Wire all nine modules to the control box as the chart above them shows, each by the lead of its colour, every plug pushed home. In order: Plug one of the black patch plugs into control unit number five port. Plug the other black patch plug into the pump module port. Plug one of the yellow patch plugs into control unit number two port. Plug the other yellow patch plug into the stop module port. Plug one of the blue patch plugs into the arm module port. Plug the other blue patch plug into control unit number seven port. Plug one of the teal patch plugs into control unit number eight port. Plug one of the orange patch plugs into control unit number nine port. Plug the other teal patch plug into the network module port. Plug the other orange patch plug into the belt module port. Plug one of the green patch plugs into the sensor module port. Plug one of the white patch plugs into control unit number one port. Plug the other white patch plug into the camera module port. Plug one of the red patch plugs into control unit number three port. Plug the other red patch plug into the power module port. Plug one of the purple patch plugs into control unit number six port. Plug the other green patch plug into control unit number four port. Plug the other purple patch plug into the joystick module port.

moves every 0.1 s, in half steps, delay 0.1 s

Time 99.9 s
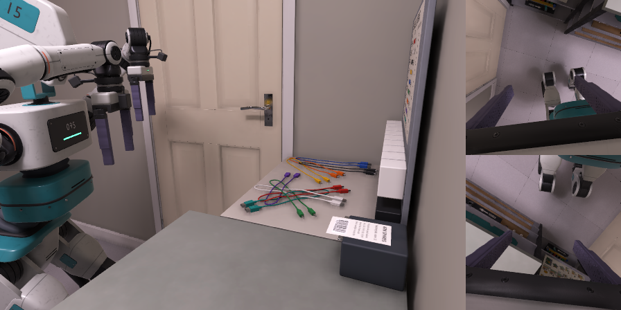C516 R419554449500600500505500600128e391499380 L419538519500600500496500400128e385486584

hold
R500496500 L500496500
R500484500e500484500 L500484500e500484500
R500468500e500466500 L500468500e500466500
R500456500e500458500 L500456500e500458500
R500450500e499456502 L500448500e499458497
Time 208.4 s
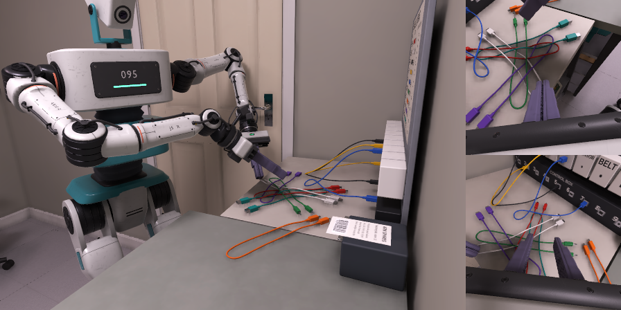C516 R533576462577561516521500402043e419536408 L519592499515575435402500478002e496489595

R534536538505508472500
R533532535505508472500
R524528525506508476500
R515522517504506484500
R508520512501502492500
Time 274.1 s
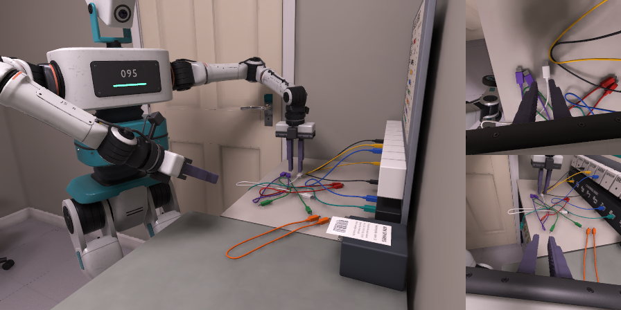C516 R483567435563550559568500427019e383487378 L551590508503600506590500457023e520501570

L472500499492480503500
L480500500495486502500
L489500500497492503500
hold
hold
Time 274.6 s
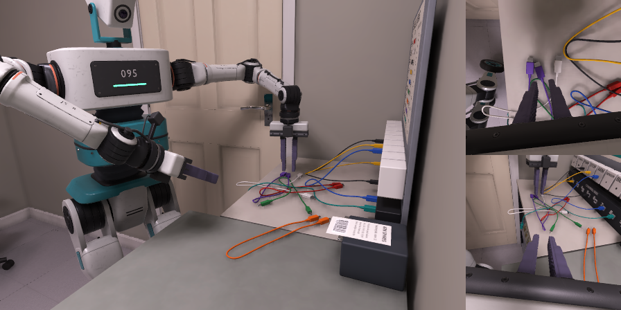C516 R483567435563550559568500427019e383487378 L546589508500600500595500470023e517502575

L500512504496490500497
L500522506490482502500
L500524506490484502500
L498522504493488501500
L499518502
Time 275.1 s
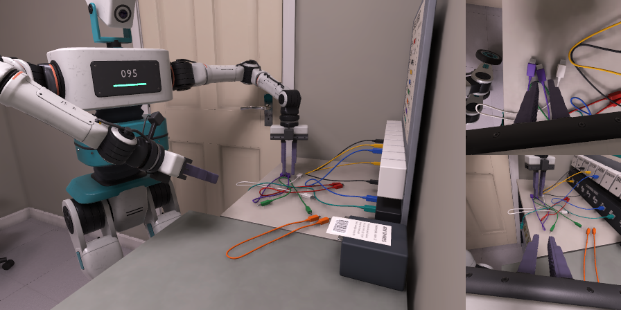C516 R483567435563550559568500427019e383487378 L546594509499600494598500480020e515503577

L499514502
hold
L500502500
L500500500500500500480
hold
hold
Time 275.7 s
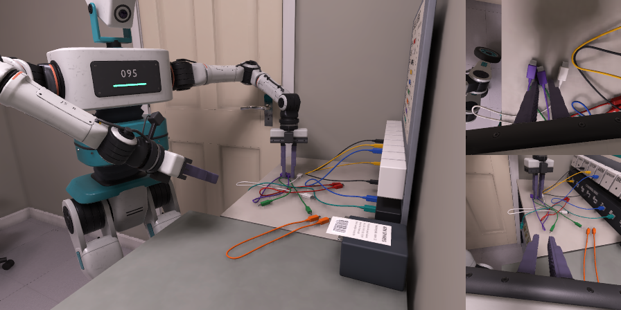C516 R483567435563550559568500427019e383487378 L545596509499600493598500482020e515504577

hold
hold
hold
L509484495501506498500
L517470490503512499500
L518476488503516499500
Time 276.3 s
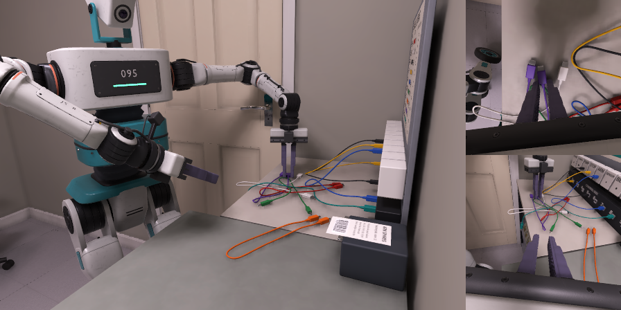C516 R483567435563550559568500427019e383487378 L546595509499600494598500480016e515503577

L518490488502518501500
L521498487500520500500
L523500486500522500500
L526500485501522498500
L526500485501520498500
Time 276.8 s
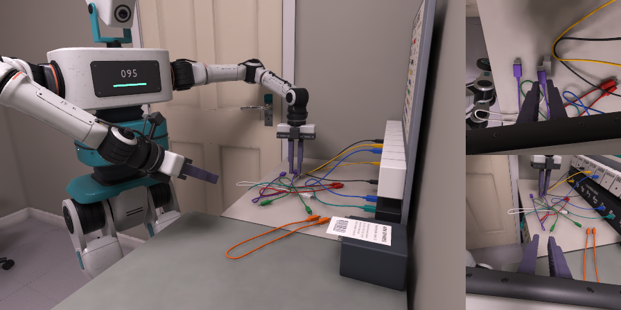C516 R483567435563550559568500427019e383487378 L552591505498600495592500461016e520502570

L522502488500520500500
L520504489500518500500
L516508492498514499500
L512512492498508499500
L509520495500504500500
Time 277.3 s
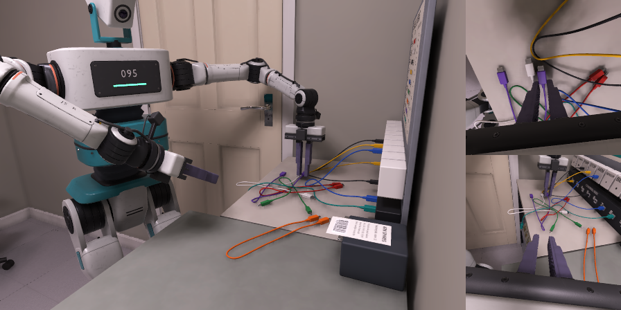C516 R483567435563550559568500427019e383487378 L558593502497600496585500447016e522502566

L505522498500502500510
L503514499500502500507
hold
L500502500
hold
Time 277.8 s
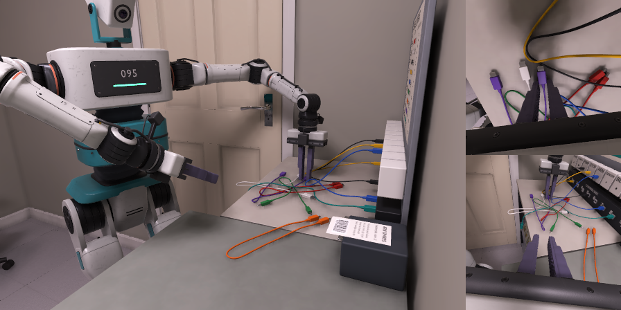C516 R483567435564550559568500427019e383487378 L559596501497600496583500445021e523503563

hold
hold
hold
hold
Re499500502 L498472499501502498500e498486504
L496448498503506499500
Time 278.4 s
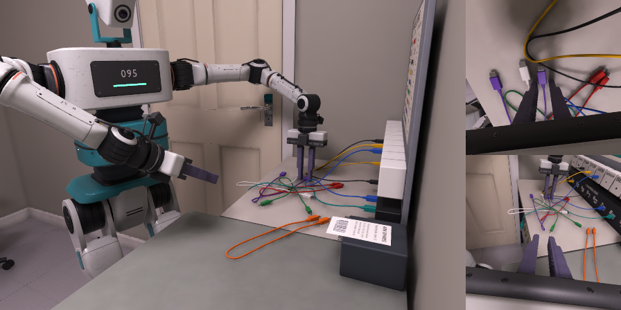C516 R483567435563550559568500427019e383487378 L559597501497600496583500445023e523503563

L487448495503512499500
L478462491503518499500
L472476488501526498500
L469486487501534498500
L465490485502538501500
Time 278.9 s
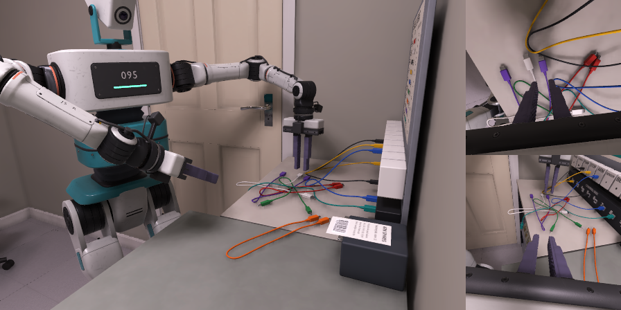C516 R483567435563550559568500427019e383487379 L554585499499600497574499433023e522500566

L461490484502538501500
L459490483501536498500
L459490483501536498500
L459490483500536500500
L459490483500536500500
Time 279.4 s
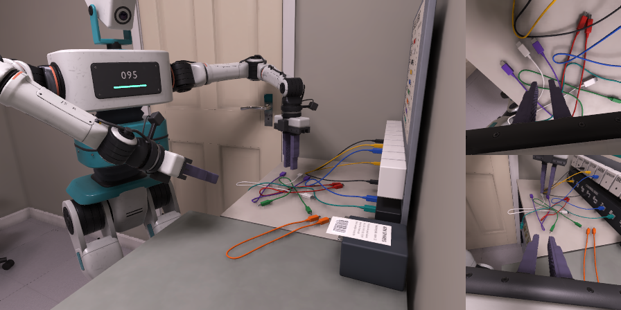C516 R483567435563550559568500427019e383487379 L543582495500600499543499410023e522499566

L461490484502538501500
L463490485502538501500
L462494486500536500500e503492493
L462500486501536498497e504492491
L460506487500536500497e504496491
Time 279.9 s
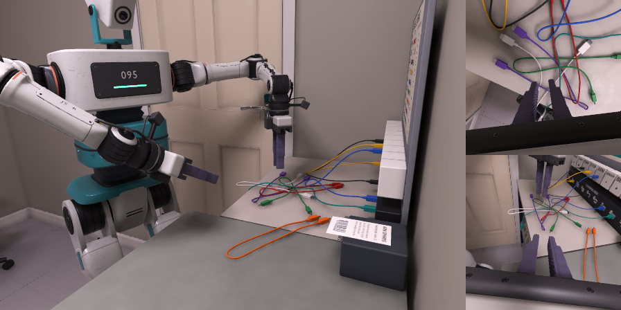C516 R483567435563550559568500427019e383487379 L533580491500600500512500401023e522498564

L457510489500536500500e503496493
L456514490500538500500e504498491
L458516491500538500497
L459518494501536503500
L461518495499534502500
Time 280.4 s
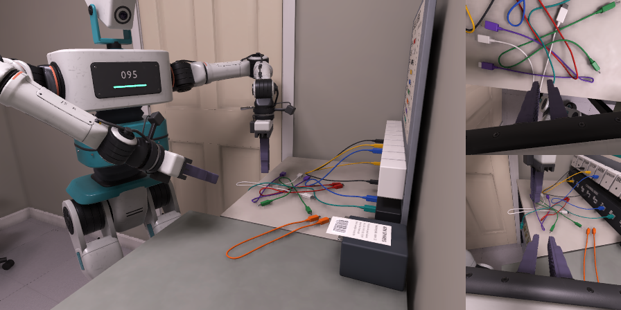C516 R483567435563550559568500427019e383487379 L521583488501600500476500403017e523497561

L467514495500528500500
L477510497500522500500
L490506498
L496502500
hold
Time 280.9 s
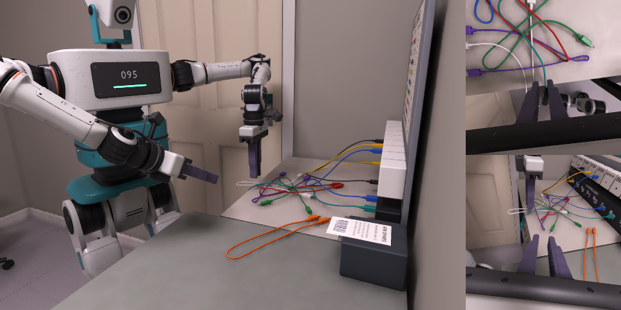C516 R483567435563550559568500427019e383487379 L514586487501600500454500411017e524498559

L500500500500500500500
L500502500500502500497
L493516501500508500500
L488532504500514500500
L488538502500514500500
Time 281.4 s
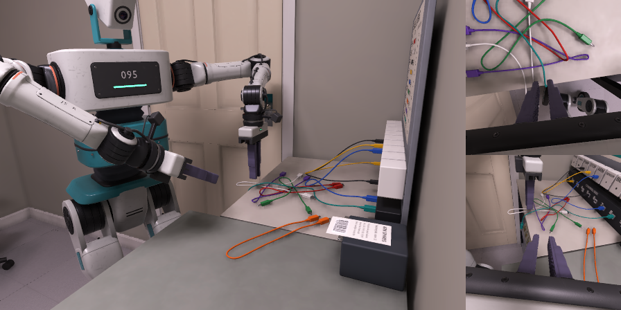C516 R483567435563550559568500427019e383487379 L513588487500600500452500412017e525499558

L491536501500510500500
L496530500
L497524501500502500500
L497514501
L500504500
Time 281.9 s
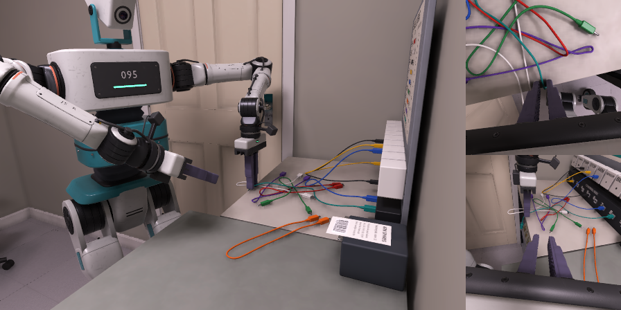C516 R483567435563550559568500427019e383487379 L511597488500600500445500416014e526501556

hold
L500498500500500500486
hold
L500500500
hold
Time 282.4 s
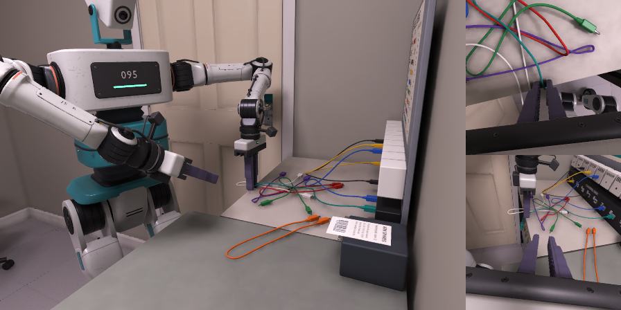C516 R483567435563550559568500427019e383487379 L511597488500600500445501417014e526502556

hold
hold
hold
hold
hold
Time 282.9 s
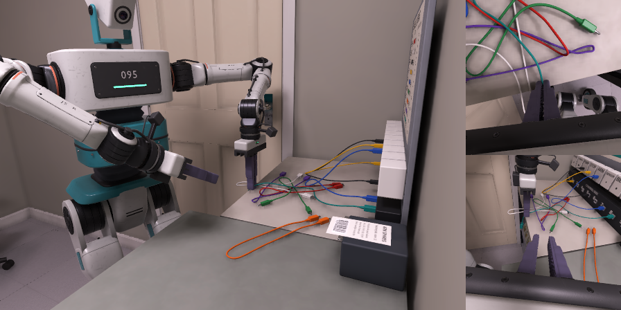C516 R483567435563550559568500427019e383487379 L511597488500600500445500417003e526502556

L501492498499500502500
L501482498501498503500e499490502
L500470500502498505500e498486499
L500460500504498506500e498484504
L502452496506494507500
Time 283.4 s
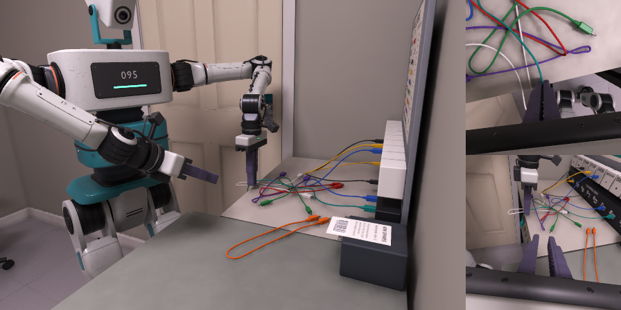C516 R483567435563550559568500427019e383487379 L511592488497600501446500416003e525500556

L500448494505492509500
L500452489504488510500
L499458487504482510500
L501466483504476510500
L501476481504472512500
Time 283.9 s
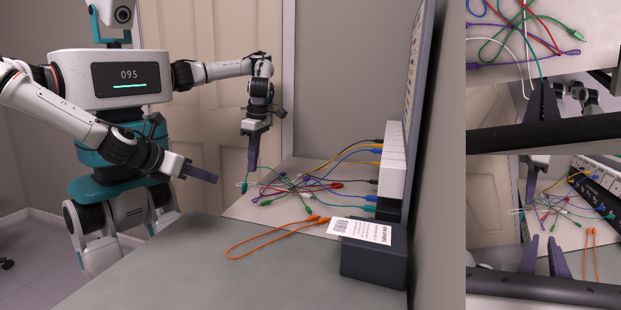C516 R483567435564550559568500427019e383487379 L511579484487599505459499409003e526496554

L502482479504470512500
L501486477502468512500
L502488475502466510500
L502492475502466510500e502492484
L501494477502468512500
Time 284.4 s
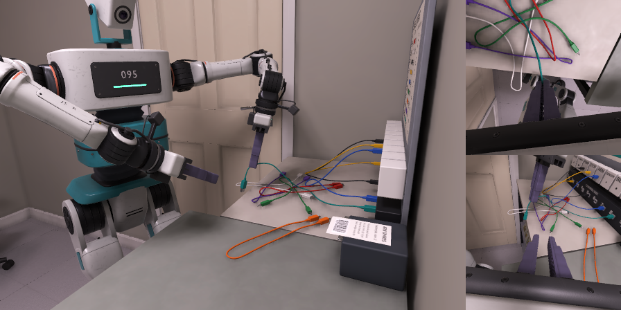C516 R483567435564550559568500427019e383487379 L511575479476597502486499401003e526495551

L501494477500470511500
L501496477499472508500
L501498477500476506500
L500500478500478506500
L502502479498478506500
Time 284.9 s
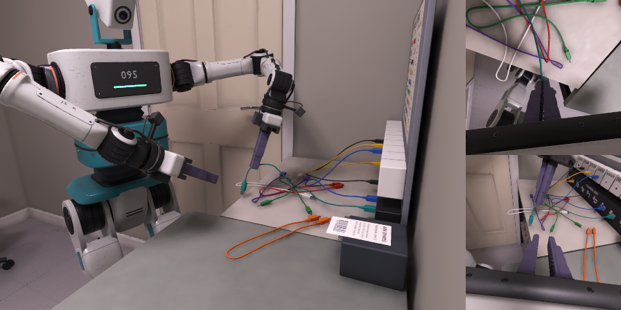C516 R483567435563550559568500427019e383487379 L512574472468595495513500401003e527495549

L501504481498480506500
L501504481498480506500
L501506481498480506500
L501506481498480506500
L501506481498482506500
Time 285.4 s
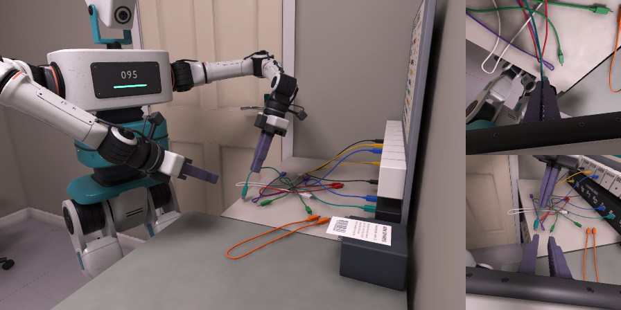C516 R483567435563550559568500427019e383487379 L512575467465593487532499405003e527496548

L501506481498482506500
L501506481498480506500
L501506481498482506500
L501506483497484503500
L501506487499488502500e500496500
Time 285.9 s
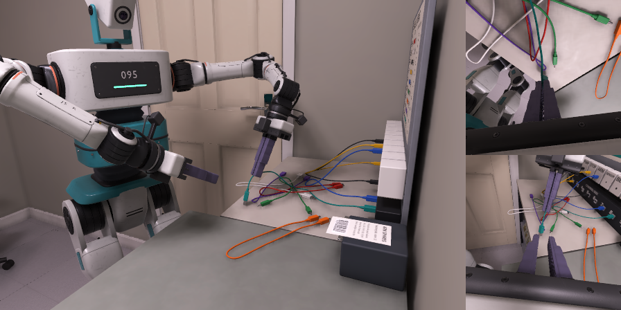C516 R483567435563550559568500427019e383487379 L512577461463591479548500413003e527498548

L501504492499492502500e500496500
L500502494499494502500e500498500
hold
hold
L490506494
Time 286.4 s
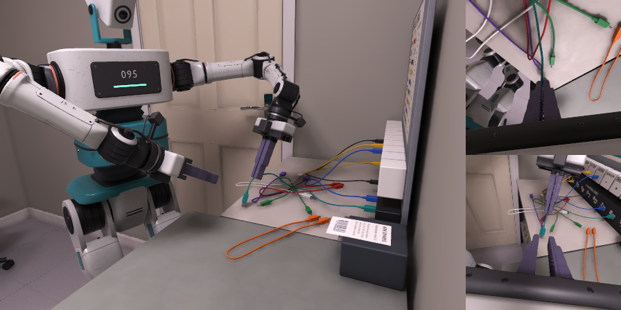C516 R483567435563550559568500427019e383487378 L513578460463590476554500416003e527497547

L483512489
L487516490
L497518497
L513520505
L526522511
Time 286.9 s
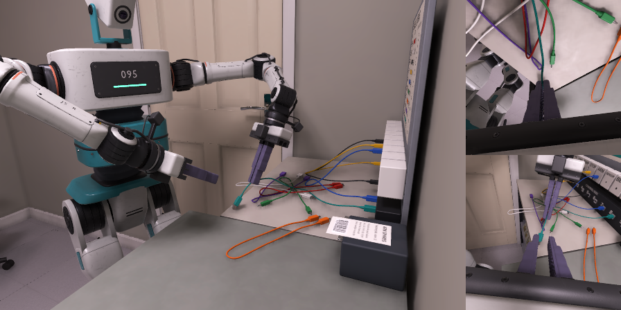C516 R483567435563550559568500427019e383487379 L511581458463590477554500416003e528498545

L529526514
L525528513
L518530508
L510528502
L503526499
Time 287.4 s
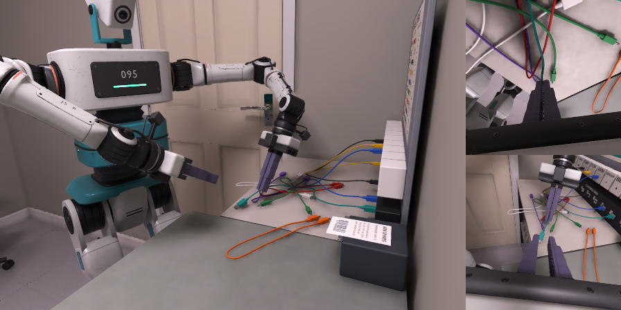C516 R483567435563550559568500427019e383487379 L517589461463590476554500416003e528502546

L500522500
L500514500
hold
hold
hold
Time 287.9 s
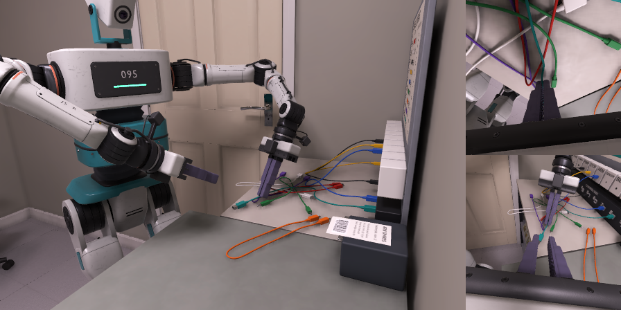C516 R483567435563550559568500427019e383487379 L517593461463590476554500416003e528504545

L500498500500500500511
hold
L500500500
hold
hold
hold
